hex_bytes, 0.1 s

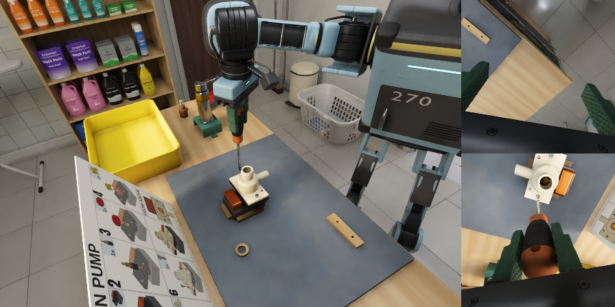R -12 358 520, -4 100 2, -52 0 -85, 31. L 431 261 306, 0 100 0, 84 0 -54, 110. Base. Camera 620, -5 66 75, 100 8 0

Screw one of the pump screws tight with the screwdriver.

8027F58027E07FD54CCD1800800800800800800000800800800
